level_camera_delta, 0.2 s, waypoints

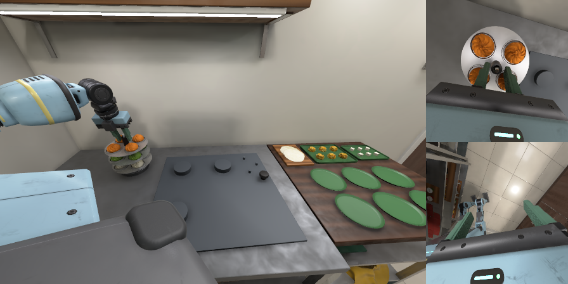R 399 159 -253, 0 100 0, 66 0 -75, 110. L -379 303 525, -2 97 26, 100 0 6, 32. Base. Head 49 32. Camera 1313, 0 52 85, 100 0 0

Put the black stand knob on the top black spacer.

R500500500 L505485484499499500500 B500500500
